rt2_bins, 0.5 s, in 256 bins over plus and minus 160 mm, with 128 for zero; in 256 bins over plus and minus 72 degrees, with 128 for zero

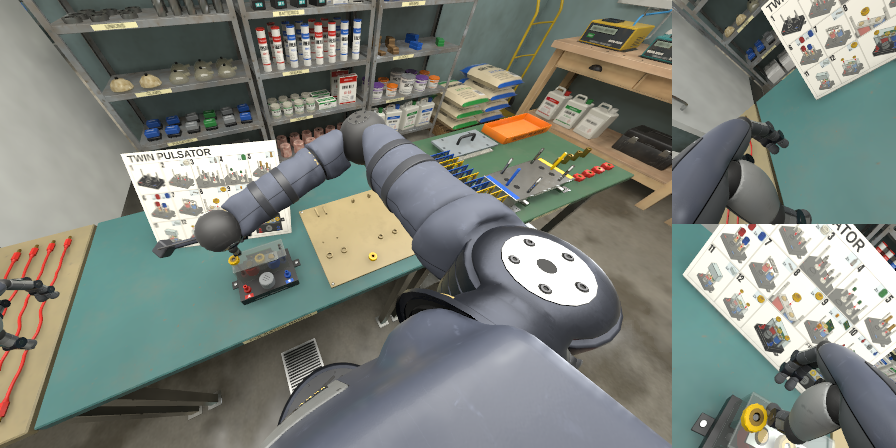R 529 -53 111, 1 1 -100, 96 -28 1, 25, tips 19 32 123, 24 72 125, 6 72 125, -10 40 66, -22 39 60. L 544 295 195, 2 1 -100, -96 28 -1, 75, tips 15 -2 124, 24 -91 126, 7 -92 126, -10 -41 66, -22 -39 59. Base. Head -39 51. Camera 111 -49 615, 49 -39 -78, -63 -78 0

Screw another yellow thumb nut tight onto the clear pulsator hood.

0 116 149 128 128 129 159 146 123 122 128 128 128 128 128 128 128 128 128 128 128 128 128 128 129 127 128 128 128 56 128 128 128 128 128 128 128 128 128 128 128 128 128 128 128 128 128 128 128 128
